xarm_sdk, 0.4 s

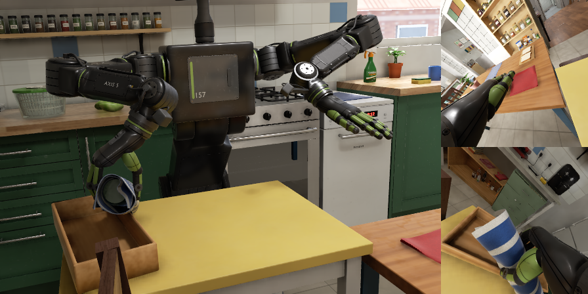R 531 -348 104, -2 0 -100, 8 -100 0, 47, tips 21 11 124, 20 73 126, 4 73 126, -12 71 122, -28 66 109. L 502 215 132, 20 8 -98, -89 -41 -21, 29, tips 56 -104 74, 27 -144 97, 4 -153 102, -18 -145 97, -40 -120 89. Base. Camera 1360 -377 395, -93 29 -24, 31 95 -5
right.set_servo_cartesian([530.7, -348.0, 104.2, 179.8, 1.3, 4.6])
right.set_gripper_position(418)
right.move_thumb(21.1, 10.9, 124.3)
right.move_index(20.2, 73.1, 125.8)
right.move_middle(3.8, 73.0, 126.2)
right.move_ring(-12.4, 70.9, 121.6)
right.move_little(-27.8, 66.0, 109.4)
left.set_servo_cartesian([501.5, 214.6, 131.6, -167.7, -0.6, -65.5])
left.set_gripper_position(260)
left.move_thumb(55.5, -104.0, 74.4)
left.move_index(26.8, -143.7, 97.1)
left.move_middle(4.0, -153.2, 102.0)
left.move_ring(-18.0, -144.6, 97.2)
left.move_little(-39.6, -120.3, 88.5)
base.move(0.0, 0.0, 0.0)

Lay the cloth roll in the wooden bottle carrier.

right.set_servo_cartesian([529.5, -339.5, 108.8, 181.1, 9.0, 5.1])
right.set_gripper_position(285)
right.move_thumb(20.1, 61.9, 107.3)
right.move_index(20.2, 44.1, 116.8)
right.move_middle(4.8, 55.0, 120.2)
right.move_ring(-11.8, 65.3, 120.3)
right.move_little(-27.8, 63.8, 109.4)
left.set_servo_cartesian([501.6, 214.6, 131.6, -167.7, -0.7, -65.5])
left.set_gripper_position(259)
left.move_thumb(55.4, -103.7, 74.3)
left.move_index(26.9, -143.7, 97.1)
left.move_middle(4.0, -153.3, 101.9)
left.move_ring(-18.0, -144.6, 97.1)
left.move_little(-40.2, -122.7, 85.2)
base.move(-0.1, 0.0, 0.0)
